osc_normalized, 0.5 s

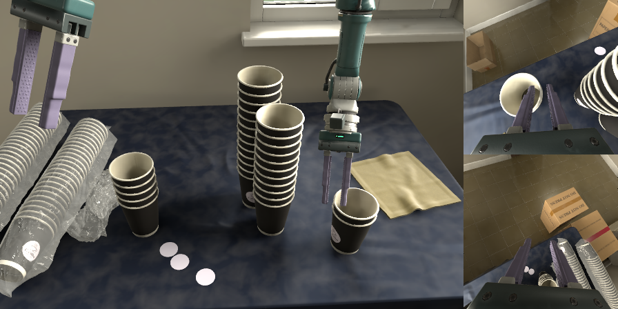R 418 -94 1195, 38 -32 -87, -54 -84 7, 40. L 264 353 869, 62 -12 -78, -30 -95 -9, 24. Camera 809 120 1433, -78 3 -63, 5 100 -1

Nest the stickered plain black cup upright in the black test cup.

[0.000, 0.000, 0.000, 0.000, 0.000, 0.000, 0.00, -0.005, 0.004, 0.123, 0.000, 0.000, 0.000, 0.39]
